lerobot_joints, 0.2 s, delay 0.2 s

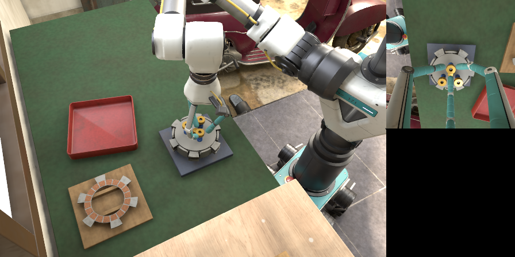R joints -13 119 50 117 -62 92 -89, 459 -250 112, 0 0 -100, 71 -70 0, 29, tips 0 -21 198, 18 11 199, -18 10 199. Torso joints 130. Camera 814 87 787, -41 -42 -81, -73 68 2
{"j1.pos": -12.7, "j2.pos": 118.6, "j3.pos": 50.1, "j4.pos": 116.8, "j5.pos": -61.8, "j6.pos": 92.2, "j7.pos": -89.0, "grip.pos": 16, "thumb_x.pos": 0.0, "thumb_y.pos": -20.8, "thumb_z.pos": 198.4, "index_x.pos": 18.1, "index_y.pos": 10.8, "index_z.pos": 198.9, "middle_x.pos": -17.6, "middle_y.pos": 10.2, "middle_z.pos": 198.9, "t1.pos": 130.0}

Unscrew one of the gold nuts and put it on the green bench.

{"j1.pos": -5.8, "j2.pos": 121.4, "j3.pos": 41.3, "j4.pos": 117.2, "j5.pos": -59.5, "j6.pos": 88.1, "j7.pos": -27.8, "grip.pos": 18, "thumb_x.pos": 0.0, "thumb_y.pos": -21.7, "thumb_z.pos": 198.8, "index_x.pos": 19.1, "index_y.pos": 10.8, "index_z.pos": 199.9, "middle_x.pos": -19.1, "middle_y.pos": 10.9, "middle_z.pos": 199.5, "t1.pos": 129.8}
